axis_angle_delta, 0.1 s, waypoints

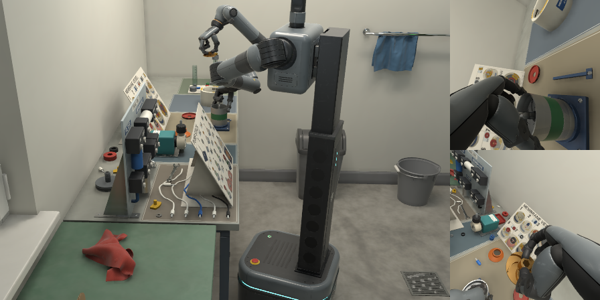R 532 -201 370, -13 12 -98, 71 70 -1, 6, tips 17 29 108, 25 59 109, 6 45 63, -14 43 56. L 461 -179 113, 22 42 -88, -94 34 -7, 67, tips 17 10 123, 29 -102 125, 6 -44 75, -13 -40 66. Base. Camera -447 2035 949, 34 -85 -41, -93 -37 1

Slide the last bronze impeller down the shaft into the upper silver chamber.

right position: 0.0 0.1 0.1; rotation: -0.08 0.49 0.87 0.5; gripper: 0.0; thumb: 0.1 0.8 -0.3; index: -0.1 -0.9 -0.6; middle: 0.0 0.0 0.1; ring: 0.0 0.0 0.1
left position: 0.0 0.0 0.0; gripper: 6.6; thumb: 0.0 -0.1 0.0; index: 0.0 0.0 0.0; middle: 0.0 0.0 0.0; ring: 0.0 0.0 0.0
base: 0.0 0.0 0.0
